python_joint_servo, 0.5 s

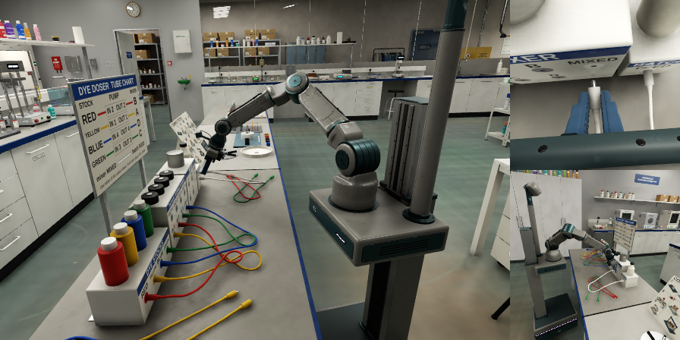R joints 80 56 51 88 -45 33 -6, 537 -456 123, 44 -10 -89, -21 -98 0, 14. Torso joints 554. Base. Camera 581 835 599, -20 -91 -35, -97 22 -3
arm.servo_j([1.401, 0.973, 0.884, 1.542, -0.779, 0.568, -0.112])
arm.gripper.move(0.014)
torso.move(0.554)
base.move(0.000, 0.000, 0.000)

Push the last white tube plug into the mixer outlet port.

arm.servo_j([1.356, 1.006, 0.878, 1.467, -0.773, 0.600, -0.123])
arm.gripper.move(0.000)
